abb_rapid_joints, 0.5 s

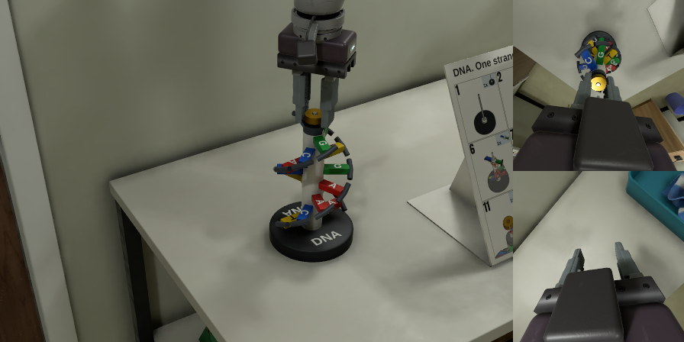R joints 69 25 46 99 -37 -29 9, 275 -558 1005, 46 -37 -80, -63 -78 0, 60. L joints 43 21 37 105 0 17 -97, 298 406 1016, 0 0 -100, -82 -58 0, 27. Torso joints 863. Base. Camera -444 941 1522, 72 -43 -55, -52 -86 -1
T_ROB_R: MoveAbsJ [68.5,25.4,46.4,99.0,-37.3,-28.8,9.2], vmax, fine, tool0;
T_ROB_R: g_MoveTo 59.7;
T_ROB_L: MoveAbsJ [42.5,21.1,37.2,104.8,0.0,17.0,-97.3], vmax, fine, tool0;
T_ROB_L: g_MoveTo 26.9;
Set_torso [863.1];
Set_base [0.0,0.0,0.0];

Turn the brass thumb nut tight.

T_ROB_L: MoveAbsJ [42.4,21.1,37.2,104.7,-0.1,16.9,-126.4], vmax, fine, tool0;
T_ROB_L: g_MoveTo 0.2;
Set_base [0.1,0.0,0.0];
